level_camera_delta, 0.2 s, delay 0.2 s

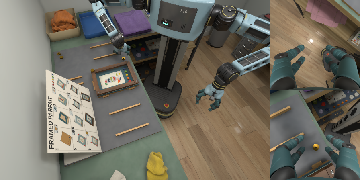R -94 778 841, 7 86 50, 99 0 -14, 57, tips 18 -37 131, 19 37 131, -19 37 131, -19 -37 131. L 378 731 380, -14 97 -20, -82 0 57, 55, tips 19 35 131, 19 -35 131, -19 -35 131, -19 35 131. Base. Camera 1636, 0 84 54, 100 1 0

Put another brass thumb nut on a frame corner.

R504513501500504499501t500500500i500500500m500500500r500500500 L500500499500500500501t500500500i500500500m500500500r500500500 B500500500
